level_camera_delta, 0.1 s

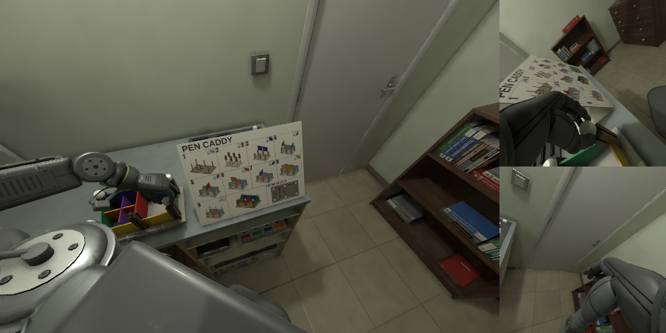R 429 112 254, 0 100 0, 39 0 92, 81, tips 13 -11 103, 18 89 104, 3 90 105, -10 90 102, -24 88 86. L -260 460 263, 0 100 0, -95 0 -31, 18, tips 13 -22 104, 21 -52 105, 5 -53 105, -8 -36 47, -18 -35 43. Base. Head 23 49. Camera 598, 0 75 66, 100 0 0

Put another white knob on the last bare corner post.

R500500501500500500500t500500500i500500500m500500500r500500500 L500503499500500498486t502483495i497511496m501507497r500500500l500500500 B500500500
